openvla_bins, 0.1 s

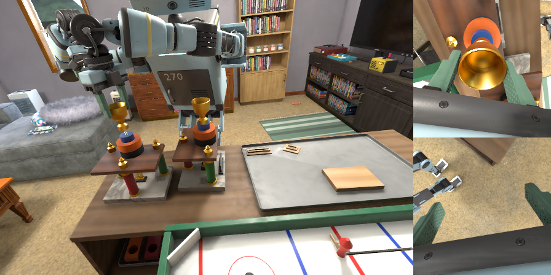R -438 -244 793, 28 90 34, -66 44 -61, 110. L -267 -84 587, 10 85 51, 47 -50 73, 57. Base. Camera 1301, -10 -85 -52

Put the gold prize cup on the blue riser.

128 128 128 128 128 128 255 128 131 130 130 128 128 123 128 128 128
